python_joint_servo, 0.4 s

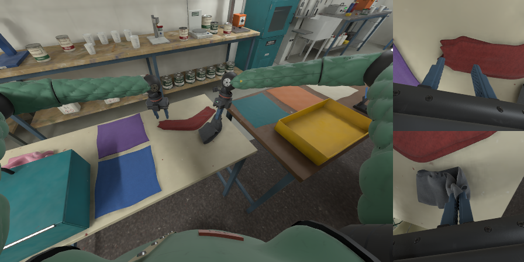R joints 97 46 -114 104 -72 66 10, 718 -183 75, -20 22 -96, 62 -73 -29, 5. L joints 87 42 -100 104 86 -75 55, 758 143 68, 0 -7 -100, -13 -99 7, 49. Torso joints 680. Base. Head -5 48. Camera 136 -7 620, 66 -6 -75, -9 -100 0
right.servo_j([1.695, 0.795, -1.994, 1.823, -1.262, 1.160, 0.183])
right.gripper.move(0.005)
left.servo_j([1.518, 0.729, -1.753, 1.814, 1.508, -1.306, 0.956])
left.gripper.move(0.049)
torso.move(0.680)
base.move(0.000, 0.000, 0.000)
head.move(-0.086, 0.838)

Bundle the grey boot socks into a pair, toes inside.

right.servo_j([1.770, 0.749, -2.060, 1.928, -1.477, 1.159, 0.440])
right.gripper.move(0.000)
